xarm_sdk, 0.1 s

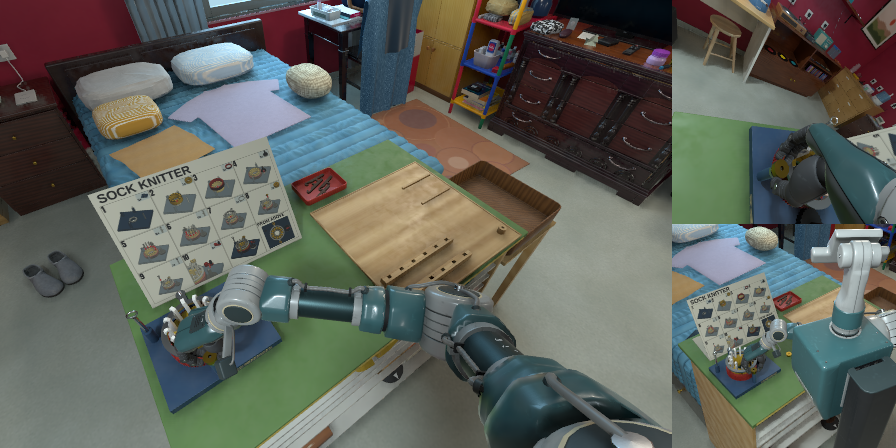R 446 116 99, 1 0 -100, 28 96 0, 23, tips 15 27 124, 24 65 125, 6 65 126, -9 40 57, -22 41 52. Base. Head -20 47. Camera 128 -30 746, 64 -23 -73, -34 -94 0
arm.set_servo_cartesian([445.9, 116.2, 99.1, 179.9, 0.4, 163.6])
arm.set_gripper_position(205)
arm.move_thumb(14.8, 26.6, 124.3)
arm.move_index(23.9, 64.8, 125.3)
arm.move_middle(6.3, 64.8, 125.7)
arm.move_ring(-9.0, 40.2, 57.2)
arm.move_little(-21.9, 40.6, 51.9)
base.move(0.0, 0.0, 0.0)
head.move(-20.0, 47.1)

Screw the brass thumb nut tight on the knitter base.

arm.set_servo_cartesian([446.0, 116.1, 98.7, 179.9, 0.3, 190.3])
arm.set_gripper_position(259)
arm.move_thumb(14.8, 23.6, 124.3)
arm.move_index(23.9, 68.8, 125.3)
arm.move_middle(6.1, 67.6, 125.8)
arm.move_ring(-9.1, 40.3, 57.3)
arm.move_little(-21.2, 40.8, 51.6)
base.move(0.1, 0.0, 0.0)
